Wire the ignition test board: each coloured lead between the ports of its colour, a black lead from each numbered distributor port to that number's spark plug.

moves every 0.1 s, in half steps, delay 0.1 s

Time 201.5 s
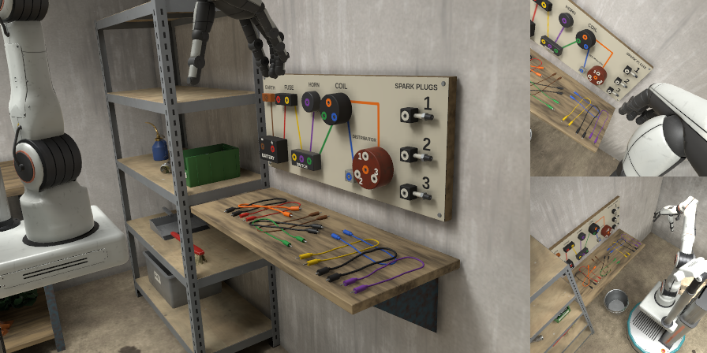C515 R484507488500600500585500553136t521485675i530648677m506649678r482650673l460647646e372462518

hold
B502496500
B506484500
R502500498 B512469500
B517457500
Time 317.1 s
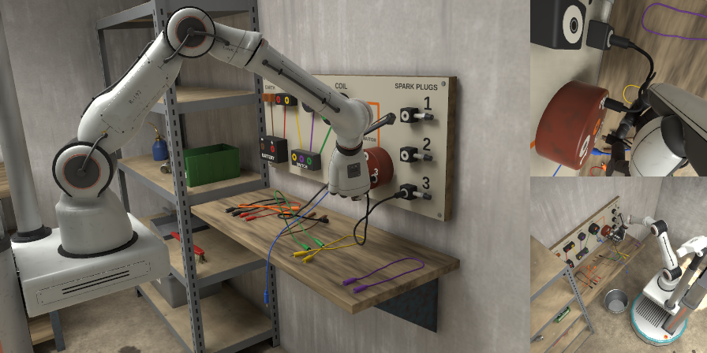C515 R551590582489531594516594471000t524551654i526580656m509564589r486560580l469560572e461487509

R504492503
R506492503
R505494505
R505496505
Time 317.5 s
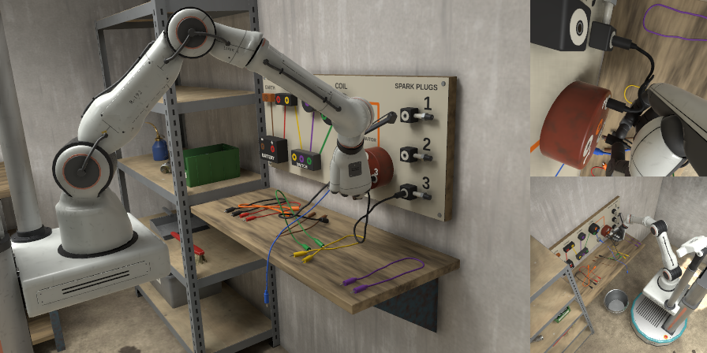C515 R552590582489531594516594471000t524551654i526580656m509564589r486560580l469560572e461487509

R503496504
R503496504
R503496504
R506496503
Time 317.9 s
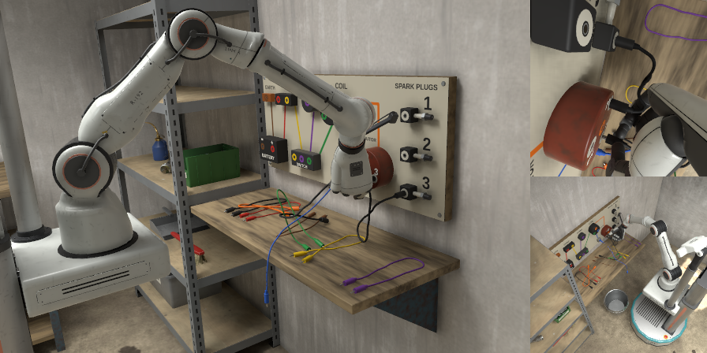C515 R553590583489531594516594471000t524551654i526580656m509564589r486560580l469560572e462488510

R505496505
R507496505
R507496505
hold
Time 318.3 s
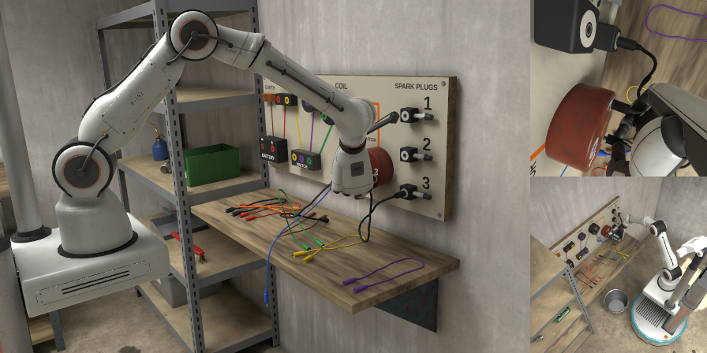C515 R554590583489531594516594471000t523551654i526580656m509564589r486560580l469560572e462488510

R505494505
hold
R498500498500500500500
hold
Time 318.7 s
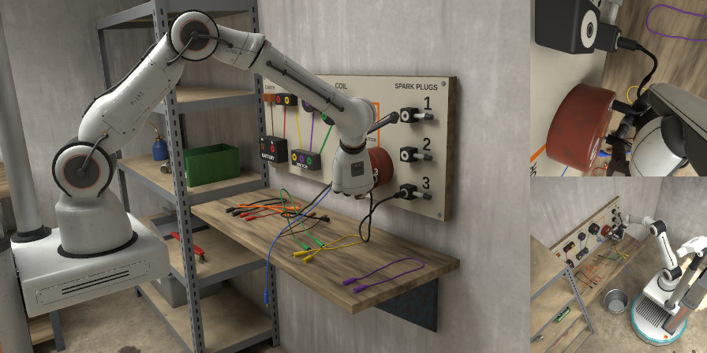C515 R554590583490531595515594471000t523551654i526580656m509564589r486560580l469560572e462489510

hold
hold
hold
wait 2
R500498498498498502500
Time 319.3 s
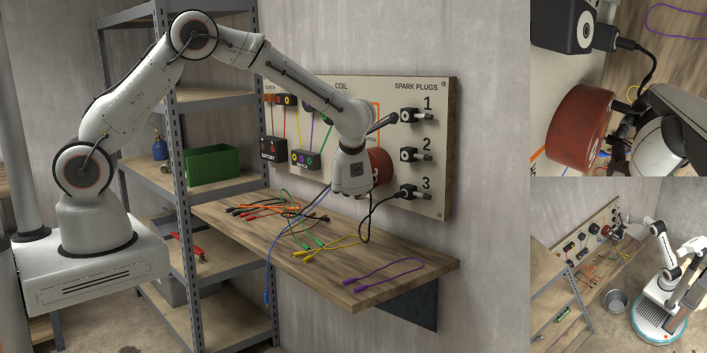C515 R554590583490530595515595471000t523551654i526580656m509564589r486560580l469560572e462488510

R500496500497498504500
R502494502497498504500
R506494503496498503500
R507494505
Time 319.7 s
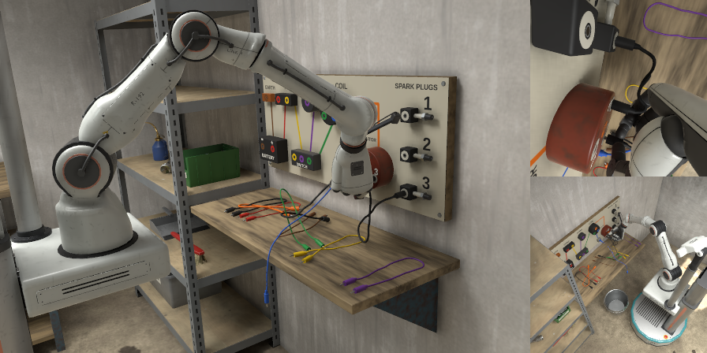C515 R554590583490532594512595470000t523551654i526580656m509564589r486560580l469560572e463489510

R509496507
R513496508
R513496508
R513496510
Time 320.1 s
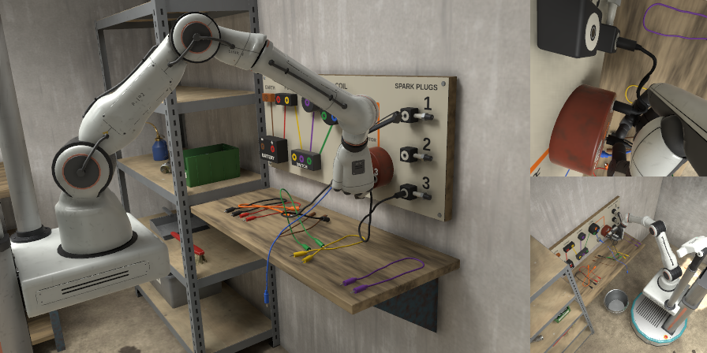C515 R555590584490532594511594469000t522551654i526580656m509564589r486560580l469560572e463490511

R511496510
hold
R511496510
hold
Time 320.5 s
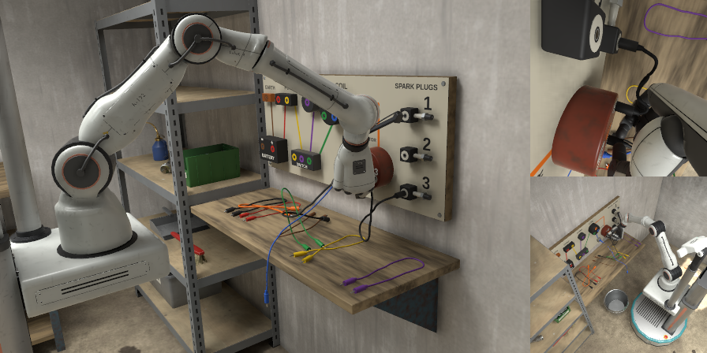C515 R555590584490532594511594469000t521551654i526580656m509564589r486560580l469560572e464490511

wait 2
R507496505t506523488i505478486m500499501l501499501
R504498503t504511494i502489493m500498507r500500504l501498505
R500500500t504498500i500503499m500499508r500498506l501497509
R498500498t503493501i499509500m500497509r500498508l501497510
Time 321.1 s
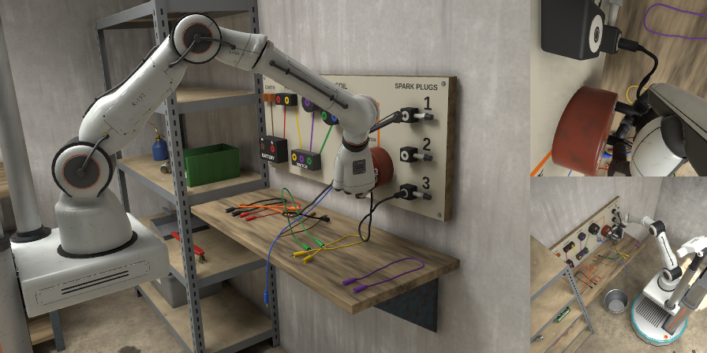C515 R555590584490532594511594469000t521551654i526580656m509563591r486560581l469559574e464490511

Rt503493501i499510501m500497507
Rt502493501i499509501m499498506l501499504
R498498498500498500500t500498500r500500503
R497498496m499502504r500500503
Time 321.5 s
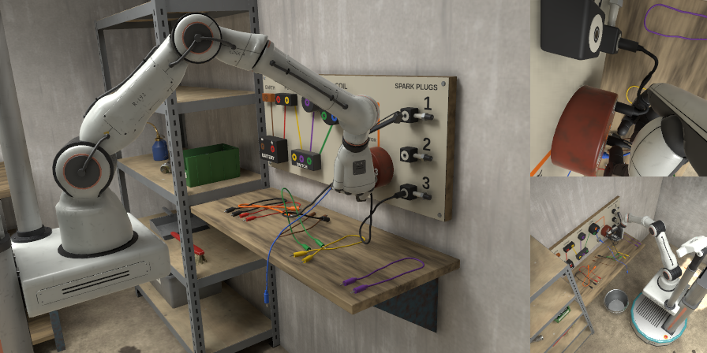C515 R555590584490533594512594469011t525543655i525591657m509560602r486558589l470555584e463490511

R486494482m500501502
R473490464i500499500m500501502r500499502
R457482448495496495500t500501500i500498500m500501501r500499502
R440476439489496492500i500497500
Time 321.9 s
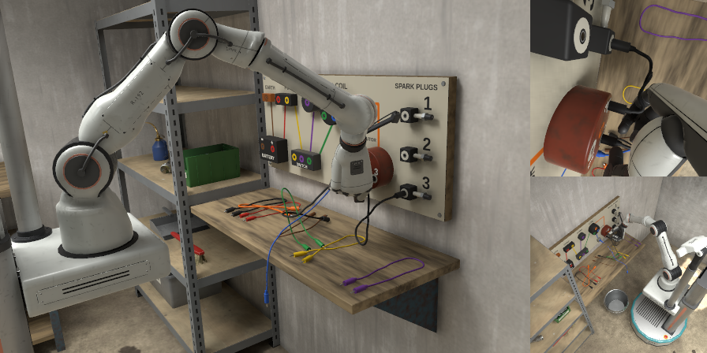C515 R553589581490532594512594469012t525544654i525592657m509561604r486558592l470555584e461487509

R423466441483496488500i500497500
R412462446476496483500
R409464474470494480500
R412470506470494480500
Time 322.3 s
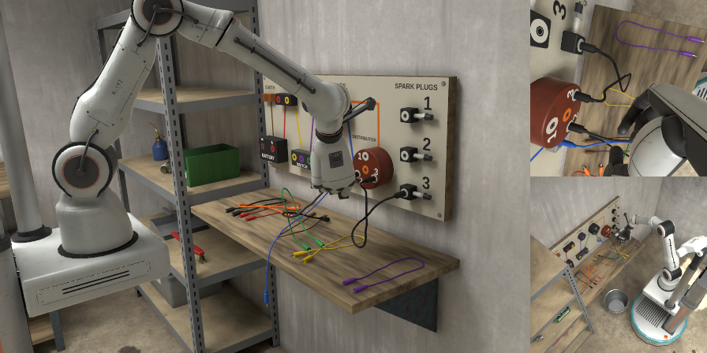C515 R535582567493547588523587456010t525545654i525590657m509562605r486557593l470555584e437470505

R428482539474494482500
R442490557478496485500
R451494564482496487500
R457496563483496490500
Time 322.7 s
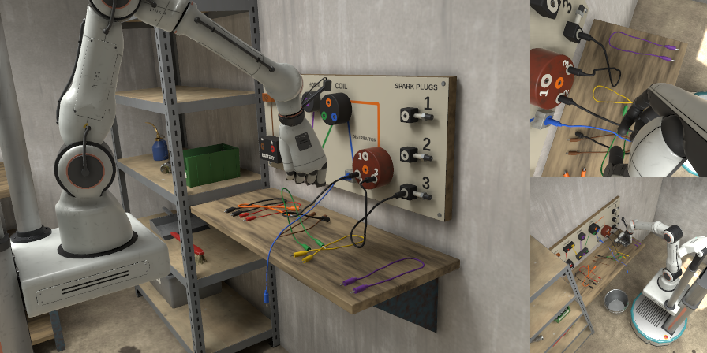C515 R522580574497561579534575444010t525545654i525590657m509562605r486557593l470555584e424466506

R460498559485496490500
R462496559485498488500
R460496557485498488500
R457498563483498488500
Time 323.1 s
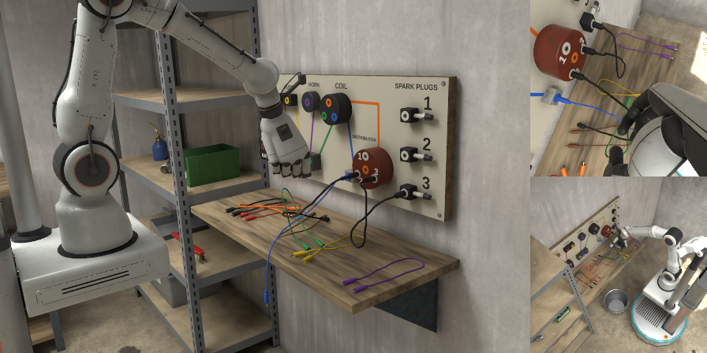C515 R513580589502571570543563435010t525545654i525590657m509562605r486557593l470555584e418465510

R456500569483498488500
R458504571482496487500
R468518572480496483500
R487538567478496481500
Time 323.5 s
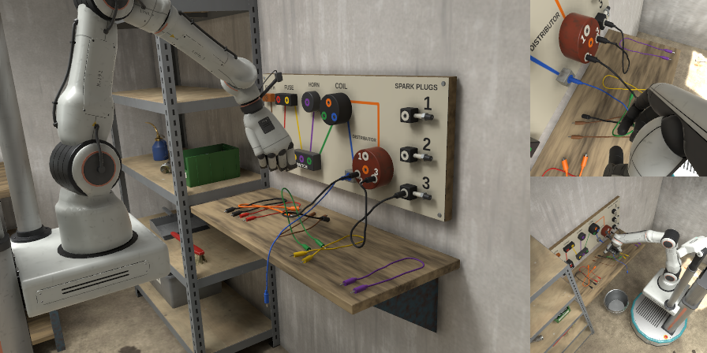C515 R505580602508579561549550429010t525545654i525590657m509562605r486557593l470555584e418466515

R513566556474496480500
R534584545474496480500
R544594536476496481500
R548594533476496481500
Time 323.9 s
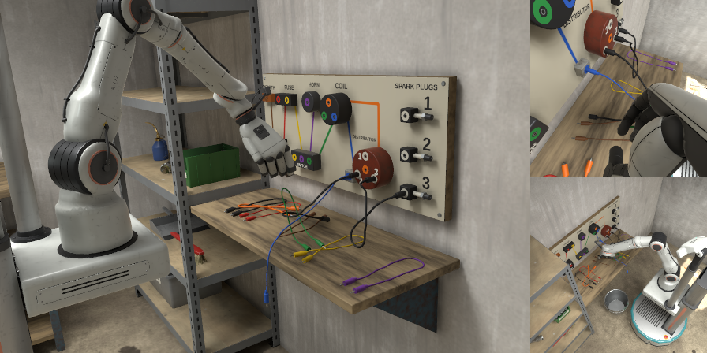C515 R507593614518587545557528423010t525545654i525590657m509562605r486557593l470555584e425474533

R548596531477496479500
R544594530477498479500
R535592525478498481500
R526586516482498483500
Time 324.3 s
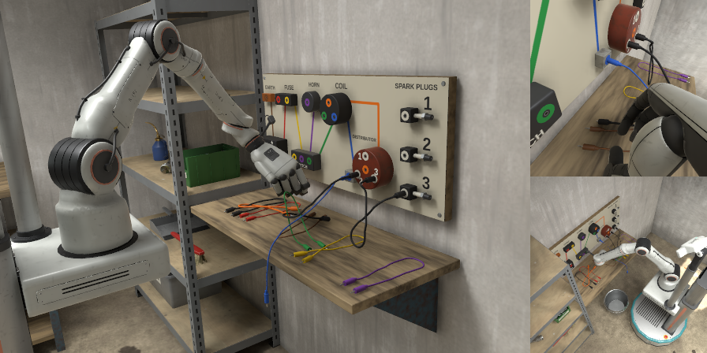C515 R518614621530591529562505421010t525545654i525590657m509562605r486557593l470555584e434491554

R515570506489498488500
R508554499
R504528497
hold
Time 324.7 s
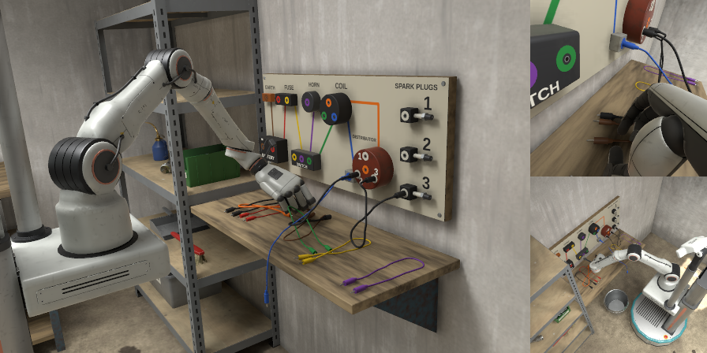C515 R522629624537591521562492422010t525545654i525590657m509562605r486557593l470555584e438506564

R501498496
R501498496500500500500
hold
hold
R503500496500496500500
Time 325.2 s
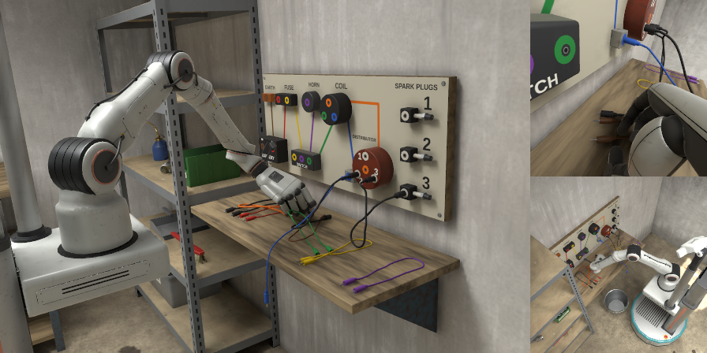C515 R522630624537590521562493422010t525545654i525590657m509562605r486557593l470555584e438507564

R509500495500494500500
R511500495500492500500
R511500495500492500500
R510500497500492500500
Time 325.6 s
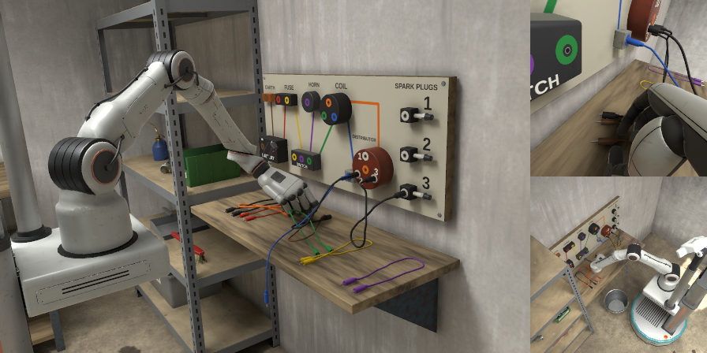C515 R524631624536591522565492425010t525545654i525590657m509562605r486557593l470555584e439507564

R510500497502492500500
R511500495502492500500
R511500495500492500500
R508502497500492500500
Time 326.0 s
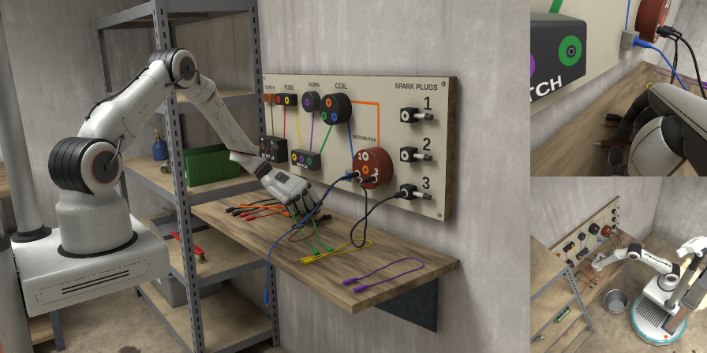C515 R526631624534591525570493429010t525545654i525590657m509562605r486557593l470555584e440506562

R508504497500492500500
R506506497500492500500
R504508499500492500500
R502508498
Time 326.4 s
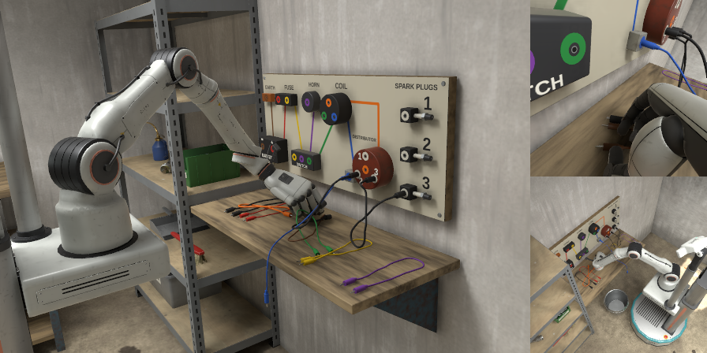C515 R528632624533591526574493433010t525545654i525590657m509562605r486557593l470555584e441505561

R502508498
R502510500
R500510498
R498510498
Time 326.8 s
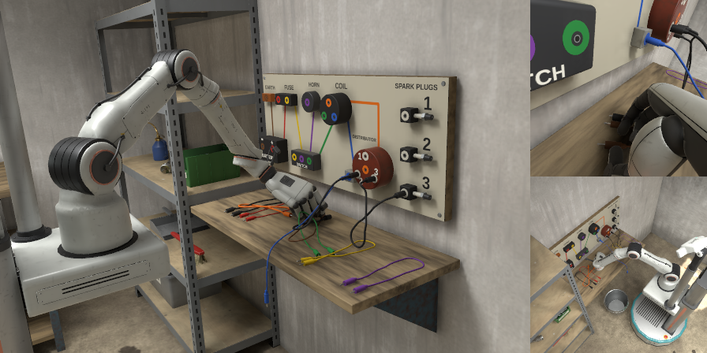C515 R529634624532591527575493435010t525545654i525590657m509562605r486557593l470555584e442507562

R498510498
R499498496
hold
hold
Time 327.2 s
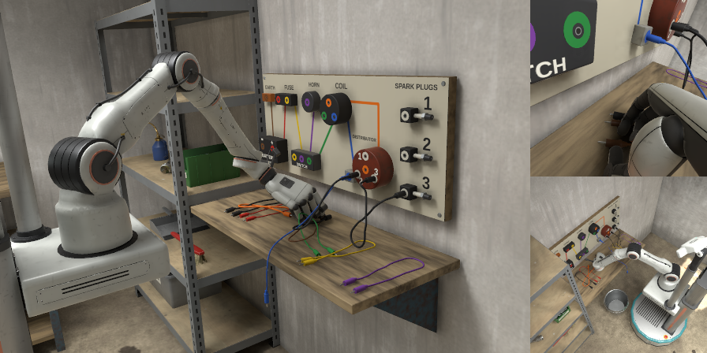C515 R529635624533591526575492435010t525545654i525589657m509562605r486557593l470555584e442507562

R500500498
hold
hold
Rt500502501i501496500
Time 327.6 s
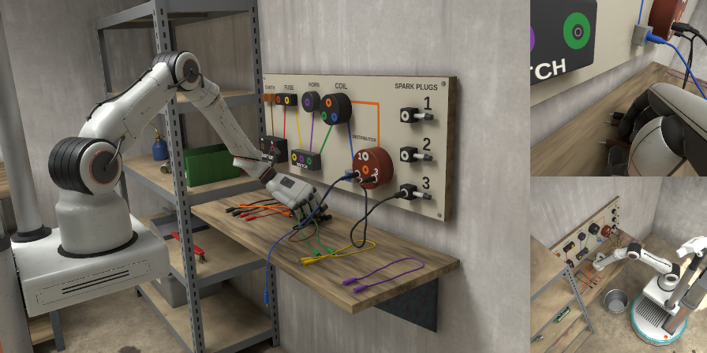C515 R529635624532591527575492435010t525545654i525589657m509562605r486557593l470555584e442507562

Rt500503500i501495500
Rt500503500i501495500
Rt500504500i500495500
Ri500495500
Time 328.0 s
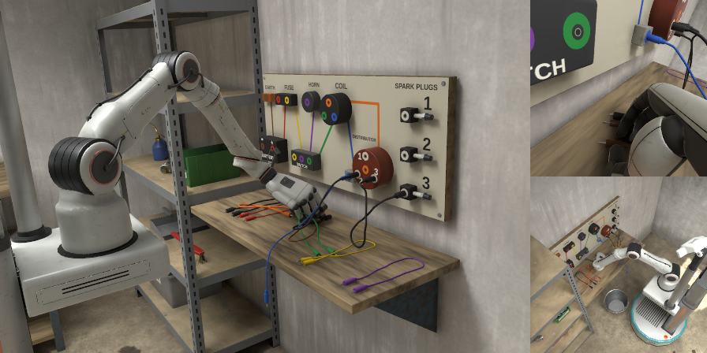C515 R529635624532591527575492435005t525547655i526585657m509562605r486557593l470555584e442507562

Rt500503500i500495500
Rt500503500i501494500
Rt500504500i501494500
Rt500500499i500498499
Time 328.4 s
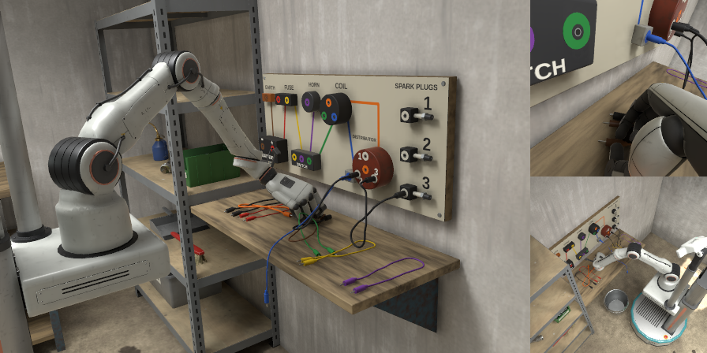C515 R529635624532591527575492435000t525550655i526580657m509562605r486557593l470555584e442507562

Rt500505498i500494497m500500498r500500499l500500499
Rt500506497i501494496m500500497r500500497l500501497
R500500498i501494497m500500496r500500496
R500502498t500507497i501494497m500500497l501501497
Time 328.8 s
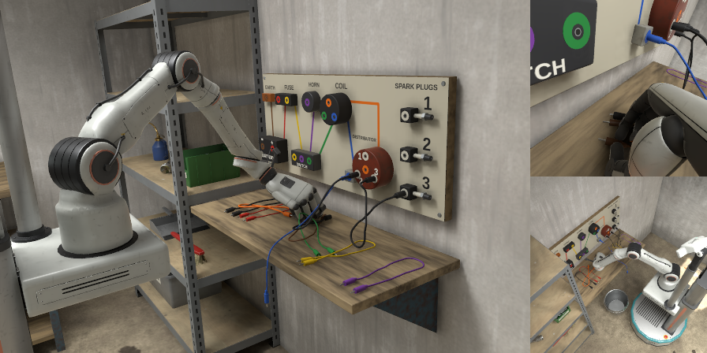C515 R529635624532591527575493435000t525551655i526578657m509562603r486557592l470556583e442507562

Ri501493497m500500497r500501498
Rt500508496i501492496l500500498
R500502498
Rt501509496m500500499r499500498
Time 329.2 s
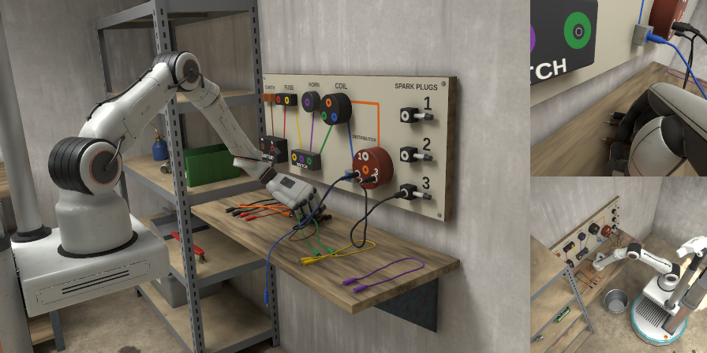C515 R529635625532591527575493435000t525551655i526578657m509562600r486558589l470557580e442508562

Rt501510496i502491495m500500498
hold
hold
Rt501511495i502489494m500500499r500501499l501501499
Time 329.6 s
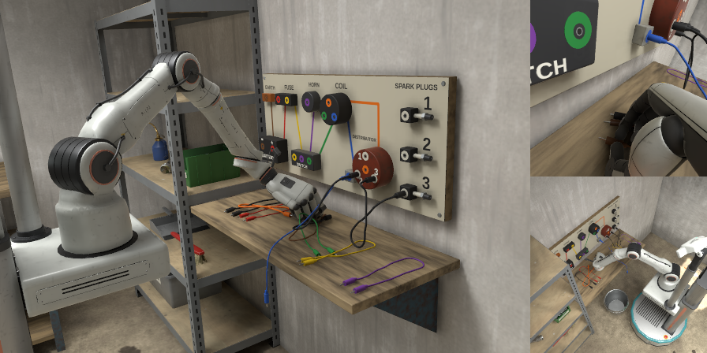C515 R529635625532591527575493435000t525551655i526578657m509562598r486558587l469556579e442508562

hold
R499500496t501512494i502488493m500500499r500501498
hold
Rt501514494i503487493m500500499l500500499
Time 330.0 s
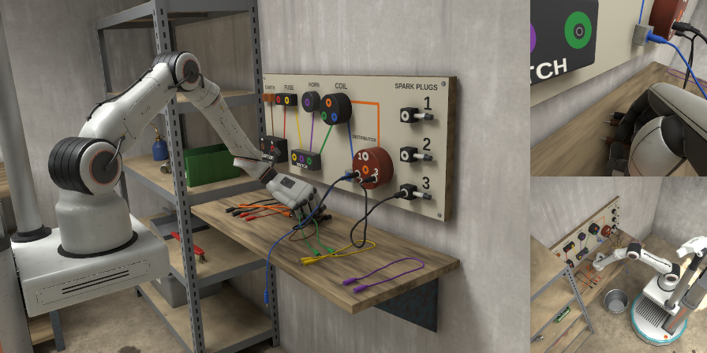C515 R529635625532591527575493435000t525551655i526578657m509562597r486559587l470557578e442508562

R498494498t501514493m500501497r500501498l500500498
R498476498t501513494i502488493m500500496r500501496l500501497
R498456500i501487493m500500496l501501497
R490434501502500500500m500501496r500501496l501501497
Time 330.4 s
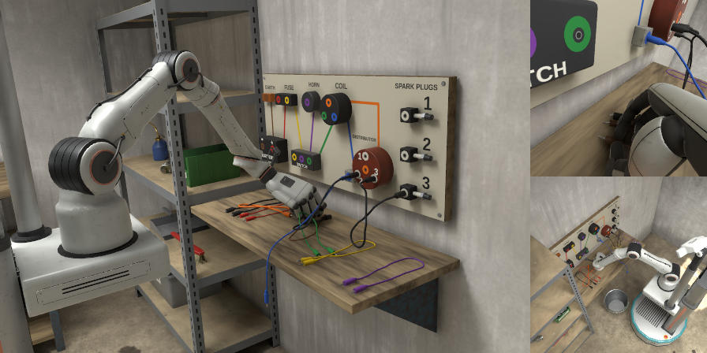C515 R529633625532591527575492435000t525552655i528578657m509563594r486559584l469558576e442506562

R479420505l500501497
R458414515502502502500t501514493i500486492m500501497r500502497
R439416520503502504500t502517492i501484490
R428418513507502507500t502518491i502482489
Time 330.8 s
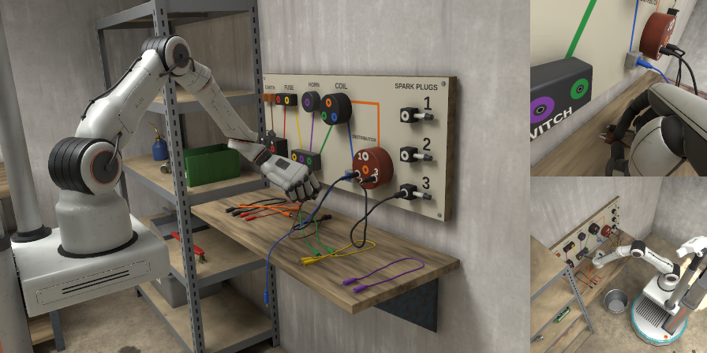C515 R524618626532591528575494434000t525552655i527578657m509564590r486560580l469559573e436496557

R428418498507504507500t502519490m500500501r499500500
R432418479507504509500i504481488r499499501l501500501
R436418463509504509500t502520490m500500502r500499502
R440418454509504509500t502520489i502480487l501499502
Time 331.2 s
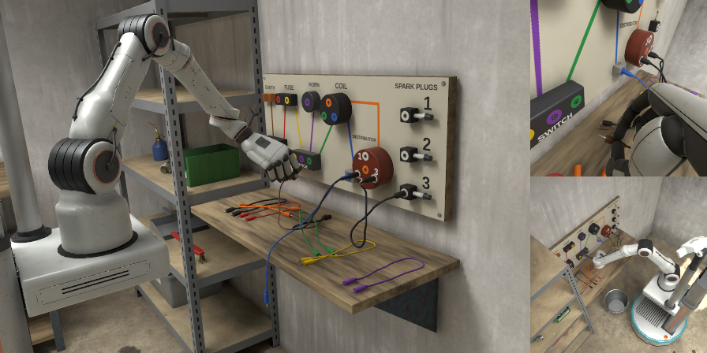C515 R509600627529590532574500432000t525552655i528578658m509564590r485561580l469559572e426483548

R440418450507504509500t503521489
R443418446507504509500i504479486
R445420440507504509500
R450422437507502509500t503522488i504478485
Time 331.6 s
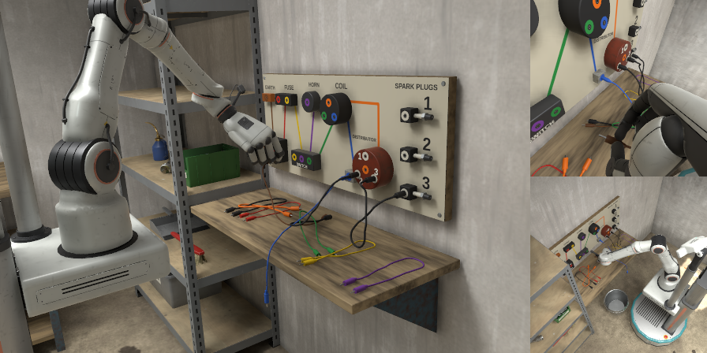C515 R496583617525590537571509430000t524552655i526578658m509564591r486560581l469558574e416470531

R451422431507504509500
R453424429507504509500t503523487i505477484l501501499
R453424429507504509500
R455422427507504509500t503524486i505476483m500500499r499501499
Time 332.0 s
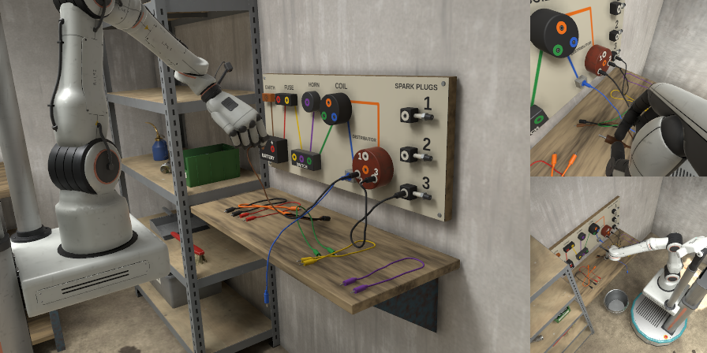C515 R486566603521588542569517430000t524552655i527578658m509564591r486560581l469558574e406463509

R457424432507504511500
R456416438507504511500t503525486i505475483r500501499l500500499
R455412444507504509500
R456410450507504509500t503526485i506474482m500500499r500500499
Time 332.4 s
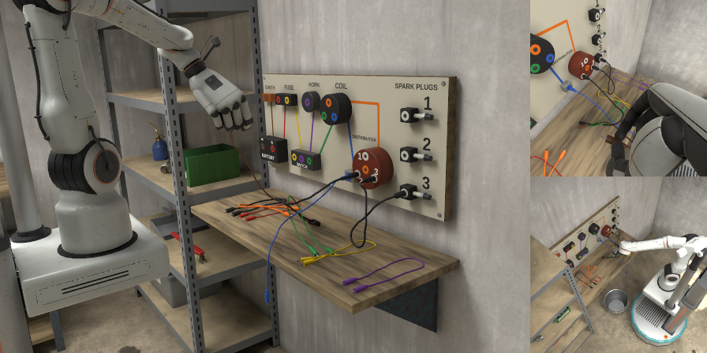C515 R475547588516587547565527429000t524552655i526578658m509564590r486561581l469559573e394463483

R456410452507504509500
R459416458505504507500
R465426463505504507500
R469442474505502507500
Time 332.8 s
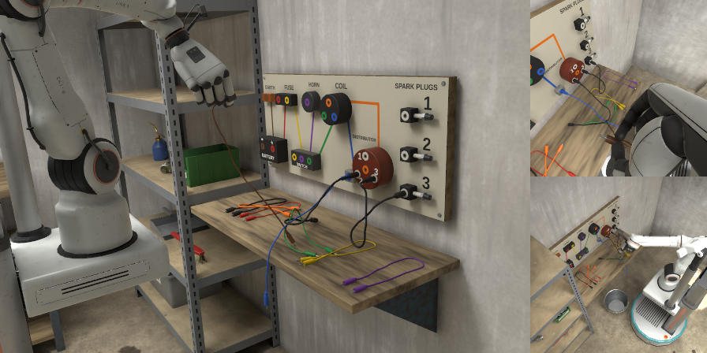C515 R467530580514585551562533429000t524552655i526578658m509564589r486561580l469559572e389466473

R474458484503502506500
R485478492
R494492497
hold
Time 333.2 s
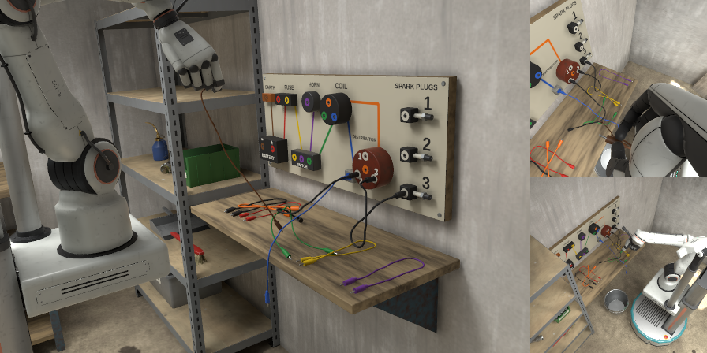C515 R461521576511584553560537429000t524552655i526578658m509564589r486561580l469559572e388468468

hold
hold
hold
hold
